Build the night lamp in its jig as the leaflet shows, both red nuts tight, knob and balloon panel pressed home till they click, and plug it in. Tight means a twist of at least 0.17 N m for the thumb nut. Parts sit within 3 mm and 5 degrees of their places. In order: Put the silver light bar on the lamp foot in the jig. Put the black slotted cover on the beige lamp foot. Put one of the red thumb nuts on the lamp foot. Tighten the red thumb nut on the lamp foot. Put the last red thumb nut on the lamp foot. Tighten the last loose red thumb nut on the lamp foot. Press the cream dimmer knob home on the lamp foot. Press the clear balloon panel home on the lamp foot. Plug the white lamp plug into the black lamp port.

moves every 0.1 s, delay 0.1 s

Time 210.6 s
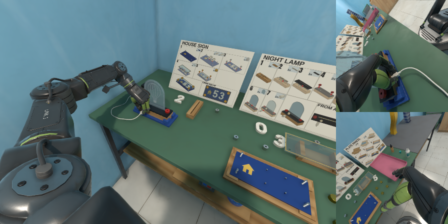C542 R624546233494565576595527485096t515488623i521606624m504606625r487607622l472604602e592542132 L470619392507599513415499552007t518465624i524443626m510443625r490457556l478458551e423561334 E539541

L500500499
L499499498
L500499498
hold
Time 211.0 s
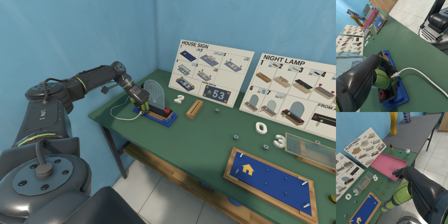C542 R624546232494565576595527484096t515488623i521606624m504606625r487607622l472604602e592542131 L469619390507599514415499552007t517466624i524444626m510444625r490457556l478458551e420560332 E539541

hold
Lt500472488m495516491
hold
L499499499
hold
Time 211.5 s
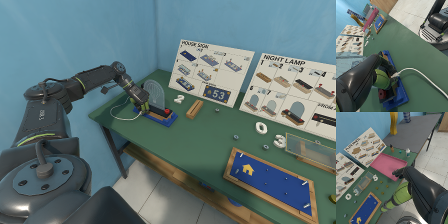C542 R624546232494565576595527484096t515488623i521606624m504606625r487607622l472604602e592542131 L469619390508599514414499552007t516466624i524444626m510444625r490457556l478458551e420560331 E539541

L499499499
hold
hold
L501499501
L502499502t501478492i498511496m496514493
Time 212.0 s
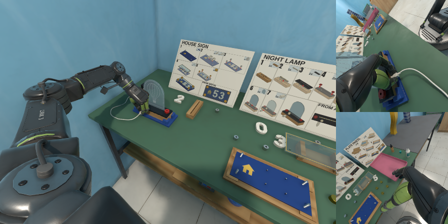C542 R624546232494565576595527484096t515488623i521606624m504606625r487607622l472604602e591542131 L469619390508599514414499552007t516466624i524444626m510444625r490457556l478458551e420560331 E539541

Lt500492498i499504499m498504498
L501499501500501500500t500501500i500499500m500499500
L501500501500500500500t500503500i500497500m501497500
L501500501t500505500i500495500m502495500
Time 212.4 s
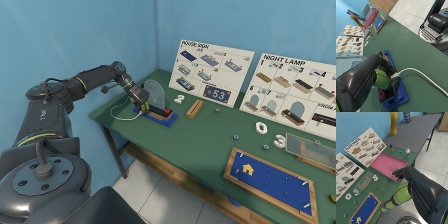C542 R624546232494565576595527484096t515488623i521606624m504606625r487607622l472604602e592542131 L469619390508599514415499552010t516468624i524443626m509442626r490457556l478458551e421560332 E539541

Lt499509500i500488500m500489500r500502504l500502504
Lt499506500i499491500m498491500l500501503
Lt499502500m497495500r500502507l501502506
Li500500499r500500504l500501503
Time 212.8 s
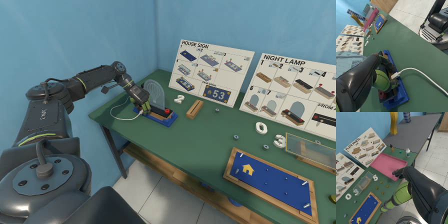C542 R624546232494565576595527484096t515488623i521606624m504606625r487607622l472604602e592542131 L469619390508599514414499552028t515475624i524433626m509433625r490459559l478460554e421560332 E539541

Lt500498500r500500503l500500503
Lm498501500r500500502l500500502
Lr500500502
Lr500500502
Lr500500502l501500501
L500494500
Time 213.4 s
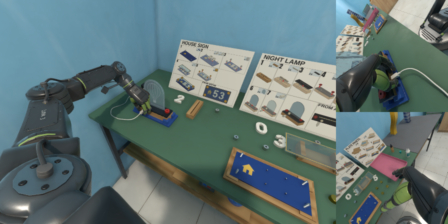C542 R624546232494565576595527484096t515488623i521606624m504606625r487607622l472604602e592542131 L469619390507599514415499552025t515473624i524434625m506433626r490459564l478460558e421560332 E539541

L500485499r500501501l500500501
L499475498
L498467496m500501499
L495463490
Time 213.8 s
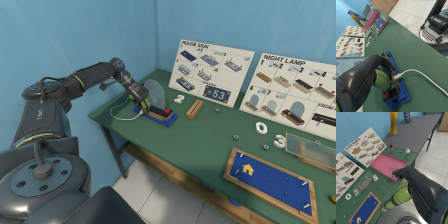C542 R624546232494565576595527484096t515488623i521606624m504606625r487607622l472604602e592542131 L469613390508599514414499552025t515473624i524434625m506433626r490460566l478460559e419559331 E539541

L490463482
L486465476m500499500
L484466474
L485470476
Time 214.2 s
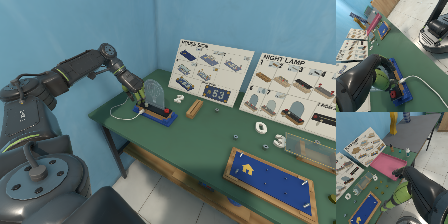C542 R624546232494565576595527484096t515488623i521606624m504606625r487607622l472604602e592542131 L465597383507599514414499552025t515473624i524434625m506434625r490460566l478460559e412554325 E539541

L489477480
L493485487
hold
hold
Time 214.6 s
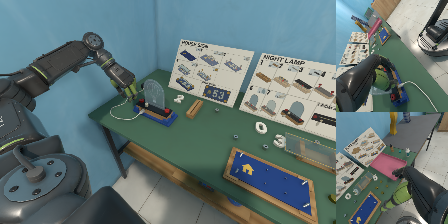C542 R624546232494565576595527484096t515488623i521606624m504606625r487607622l472604602e592542131 L460587374508599514414499552025t515473624i524434625m506433625r490460566l478460559e405551319 E539541

L501500501
hold
hold
hold
L502499501
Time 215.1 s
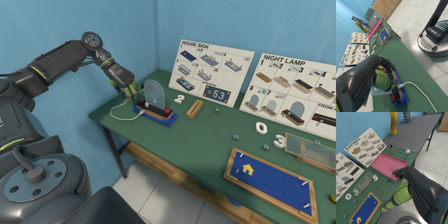C542 R624546232494565576595527484096t515488623i521606624m504606625r487607622l472604602e592542131 L459587374508599514414500552025t515473624i524434625m506433625r490460566l478460559e405551318 E539541

hold
hold
hold
hold
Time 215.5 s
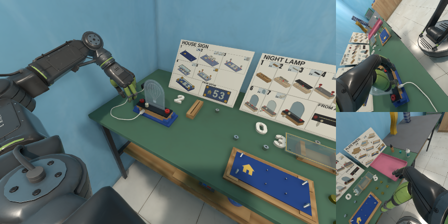C542 R624546232494565576595527484096t515488623i521606624m504606625r487607622l472604602e592542131 L460587374508599514414500552025t515473624i524434625m506433625r490460566l478460559e405551319 E539541

hold
hold
hold
hold
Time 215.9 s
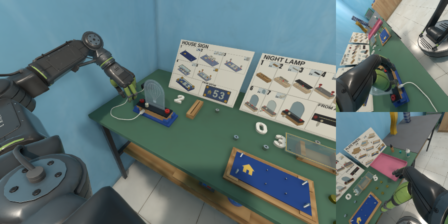C542 R624546232494565576595527484096t515488623i521606624m504606625r487607622l472604602e592542131 L460587374508599514414500552025t515473624i524434625m506433625r490460566l478460559e405551319 E539541

hold
hold
hold
hold
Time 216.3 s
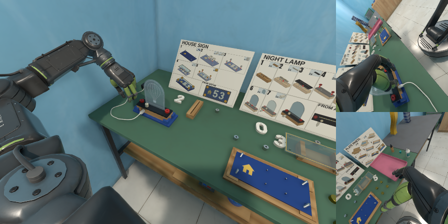C542 R624546232494565576595527484096t515488623i521606624m504606625r487607622l472604602e592542131 L460587374508599514414500552025t515473624i524434625m506433625r490460566l478460559e405551319 E539541

done
